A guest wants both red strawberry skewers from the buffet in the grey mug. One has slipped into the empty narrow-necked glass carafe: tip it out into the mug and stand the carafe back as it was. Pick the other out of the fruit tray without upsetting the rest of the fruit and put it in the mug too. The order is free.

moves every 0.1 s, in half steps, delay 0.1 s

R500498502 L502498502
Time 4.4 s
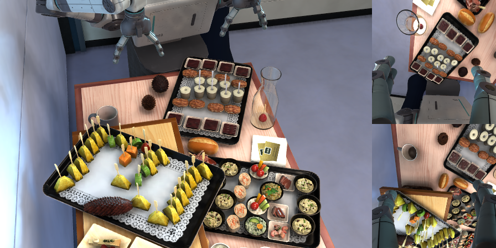C548 R461743549500600500594500533126t500425646i512574647m488574647e387721595 L548738579500600500406500467126t500575645i512426647m488426647e593712655

L502500502
R502500502e505496497 Le499498496
Re502488498 Le500490498
Re500480500 L499498504e500484500
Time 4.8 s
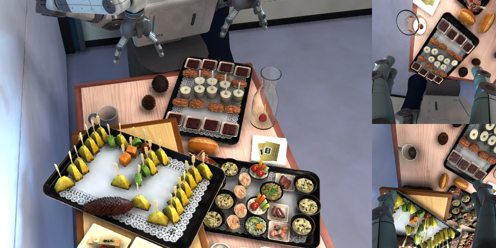C548 R461743548500600500594500533126t500425646i512574647m488574647e387721595 L548738579500600500406500467126t500575645i512426647m488426647e593712655

Re500476502 Le500480500
R500502502e500474502 Le500476500
Re499468504 Le500472502
Re499466504 Le500470502
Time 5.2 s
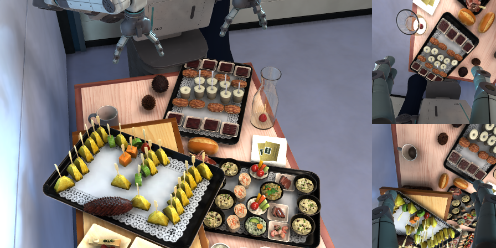C548 R461743549500600500594500533126t500425646i512574647m488574647e386716596 L548738579500600500406500467126t500575645i512426647m488426647e594707657

Re499466504 Le500470502
Re499466504 Le500470502
Re500466502 Le498470502
Re502466502 Le498468502
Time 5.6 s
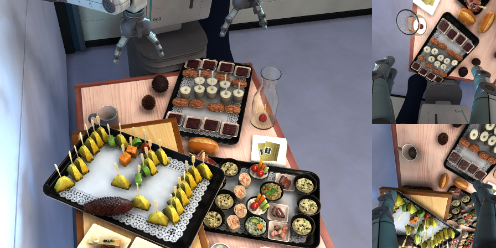C548 R461743549500600500594500533126t500425646i512574647m488574647e384708598 L548738579500600500406500467126t500575645i512426647m488426647e594700659

R500498502e501464504 Le498468502
R499498504e501464504 L502498502e498468502
R501496504e503464505 Le496468501
Re504470503 Le496474499
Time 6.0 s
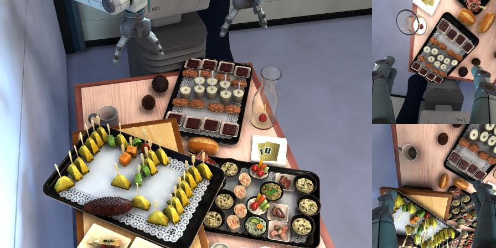C548 R461743549500600500594500533126t500425646i512574647m488574647e383700600 L548738579500600500406500467126t500575645i512426647m488426647e594692661

Re504478501 L500498502e496482497
Re504484499 Le496486497
R500496502 L500496502
hold
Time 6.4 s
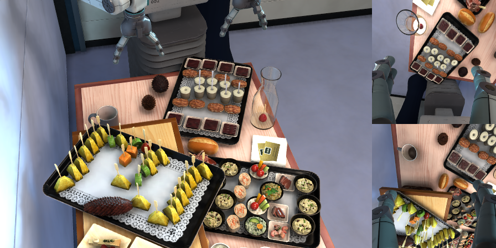C548 R461743549500600500594500533126t500425646i512574647m488574647e383695601 L548738579500600500406500467126t500575645i512426647m488426647e593687662

L501496504
hold
hold
hold
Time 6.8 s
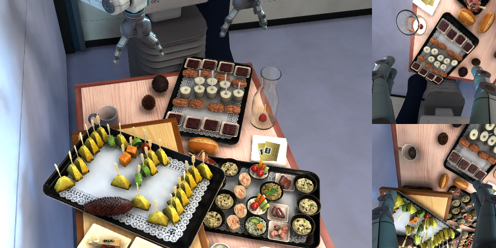C548 R461743549500600500594500533126t500425646i512574647m488574647e383695601 L548738579500600500406500467126t500575645i512426647m488426647e593687662

hold
R502496500498494502500t500505500i500495500m500495500
R505498497497486504500t500511500i500489500m500489500
R507502493497476506500t500511500i500489500m500489500
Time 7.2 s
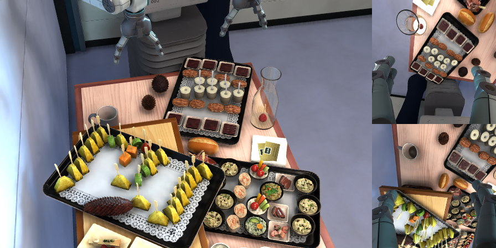C548 R461743548499600499593501536125t500428646i512570647m488570647e383694601 L548738579500600500406500467126t500575645i512426647m488426647e593687662

R509504491497470508500t500510499i500489499m500489499
R512504490496466510500t500507500i500489500m500489500
R510506487494464511500t500506500i500489500m500489500e528490490
R510506487494464511500t500506500i500488500m500488500
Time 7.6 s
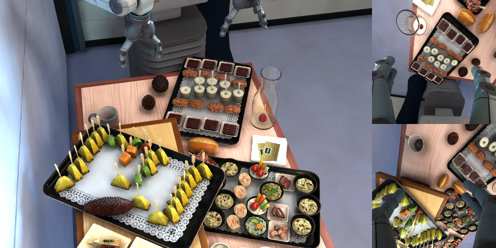C548 R463745545493600496582507557098t500441646i512555647m488555647e387694599 L548738579500600500406500467126t500575645i512426647m488426647e593687662

R510504487495464509500t500506500i500489500m500489500
R510508485495462509500t500507500i500489500m500489500
R511508481495462509500t500508500i500488500m500488500
R513510482494462511500t500509500i500488500m500488500
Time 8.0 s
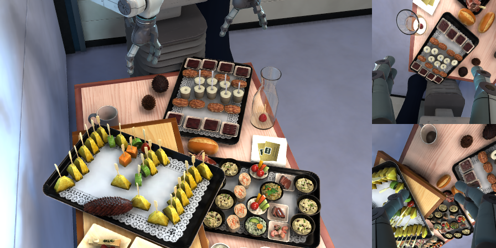C548 R465747542488599490562516577077t500448646i512542647m488542647e391693598 L548738579500600500406500467126t500575645i512426647m488426647e593686662

R513508484495464509500t500509500i500488500m500488500
R513508484496464510500t500509500i500488500m500488500
R513510482496464510500t500509500i500488500m500488500
R513510480495464509500t500512500i500487500m500487500
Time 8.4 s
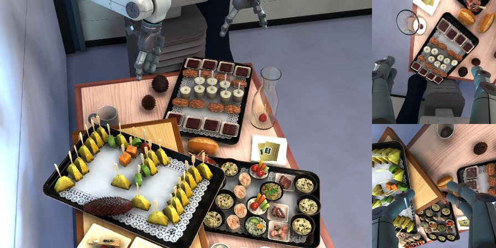C548 R468750537484597483537522590051t500459646i512528647m488528647e395693596 L548738579500600500406500467126t500575645i512426647m488426647e593686662

R514510478495462509500t500512500i500494500m500494500
R514512476494462511500t500512500i500494500m500494500e523500494
R516514474494464511500t500513500i500496500m500496500
R517514470495464509500t500503499i500497499m500497499
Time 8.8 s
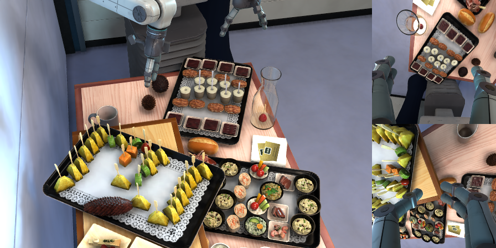C548 R471753531482595475509527596028t500473646i512518647m488518647e399694594 L548738579500600500406500467126t500575645i512426647m488426647e593686662

R516520462495462509500t500512496i500489497m500489497
R515526444495464509500t500505500i500499500m500499500
R513532427495466509500t500507499i500496499m500496499
R509534418497474506500t500513495i500492496m500492496
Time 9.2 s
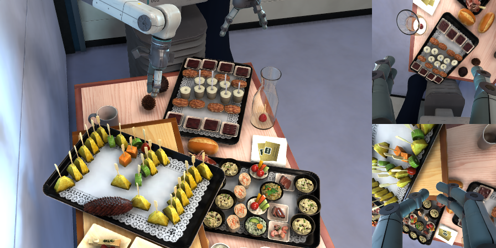C548 R475758520484593467481530594012t500483644i512512646m488512646e404696591 L548738579500600500406500467126t500575645i512426647m488426647e593686662

R502530423497482504500t500500501i500503501m500503501
R499520441t500496502
R499510465498496502500
R500502486
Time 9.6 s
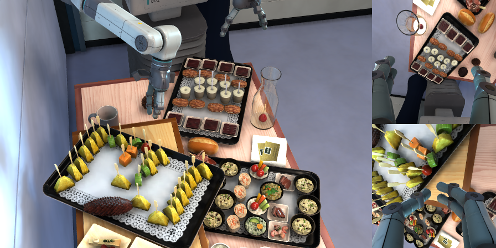C548 R475764505485592465470530591012t500485645i512514646m488514646e411703587 L548738579500600500406500467126t500575645i512426647m488426647e593686662

R498498498
hold
hold
hold
hold
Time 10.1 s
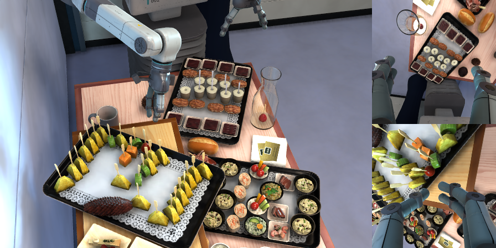C548 R475765504485592464469530590015t500483645i512515647m488515647e412704586 L548738579500600500406500467126t500575645i512426647m488426647e593686662

R499494504
R499492506
hold
hold
hold
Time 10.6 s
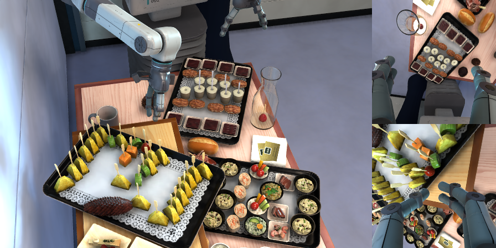C548 R475764504485592464469530590015t500483645i512515647m488515647e412704586 L548738579500600500406500467126t500575645i512426647m488426647e593686662

R497500495
R492502485
R485506469498502498500
R478510460
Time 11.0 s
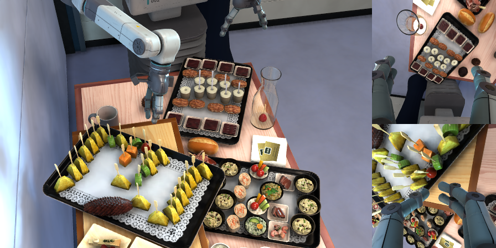C548 R474765501485592464469530590015t500483645i512515647m488515647e413705586 L548738579500600500406500467126t500575645i512426647m488426647e593686662

R478512458500502500500
R483508465
R489504478
R492500489
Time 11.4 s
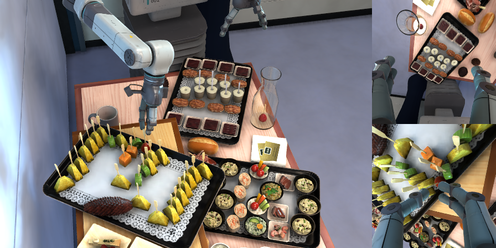C548 R470768493485592464471530591015t500483645i512515647m488515647e416709584 L548738579500600500406500467126t500575645i512426647m488426647e593686662

hold
hold
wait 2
Rt500504500i500495500m500495500
R499496504
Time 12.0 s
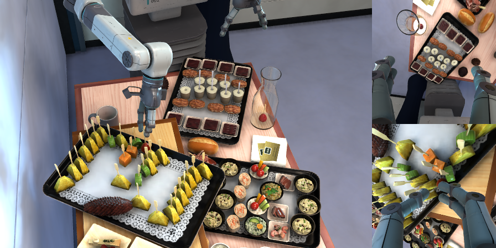C548 R469768491485592464471531591015t500483645i512515647m488515647e416710584 L548738579500600500406500467126t500575645i512426647m488426647e593686662

Rt500504500i500494500m500494500
Rt500504500i500494500m500494500
Rt500504500i500494500m500494500
Rt500504501i500495500m500495500
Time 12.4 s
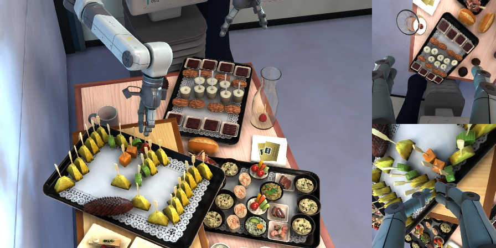C548 R469768491485592464471531591004t500488645i512509647m488509647e416710584 L548738579500600500406500467126t500575645i512426647m488426647e593686662

Rt500501499i500498499m500498499
Rt500505497i500495497m500497498
Rt500508495i500493496m500495497
Rt500508496i500492496
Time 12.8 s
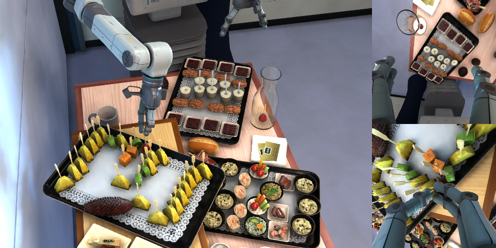C548 R469768491485592464471530591000t500490645i512507647m488504646e416710584 L548738579500600500406500467126t500575645i512426647m488426647e593686662

Rt500508497m500496498
Rt500507498i500491497
hold
Ri500491496
hold
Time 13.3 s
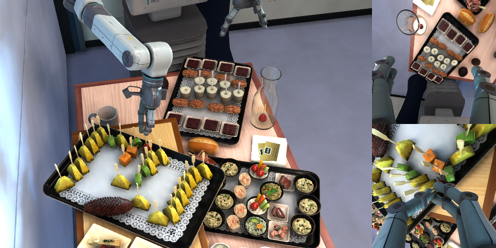C548 R469768491485592464471531591000t500492645i512507647m488502644e416710584 L548738579500600500406500467126t500575645i512426647m488426647e593686662

R499494504
R499486504
R503476507
R509464509
R522458518
